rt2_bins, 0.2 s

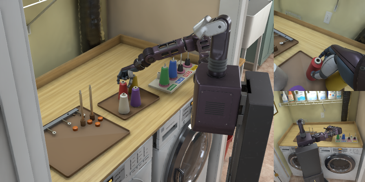R 483 -395 94, 18 38 -91, 92 -40 2, 32, tips 12 9 104, 13 70 105, 5 36 62, -8 34 55, -18 32 50. Base. Camera 107 1213 1054, 16 -84 -52, -98 -19 0

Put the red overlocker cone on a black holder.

0 128 128 128 128 128 128 171 128 130 128 128 125 128 128 128 128 128 128 128 128 128 128 128 128 128
